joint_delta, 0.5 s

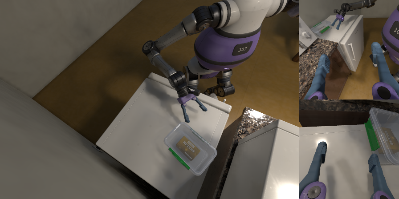R joints -19 58 18 118 -114 43 -5, 489 -422 53, 80 27 -53, 32 -95 0, 100. L joints 62 39 -41 93 125 -82 128, 476 111 236, -23 -89 -39, -97 23 3, 100. Torso joints 193. Camera 738 -667 748, -50 4 -86, 22 97 -9

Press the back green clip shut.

R617495368409491464470501 L500500500501500500500500
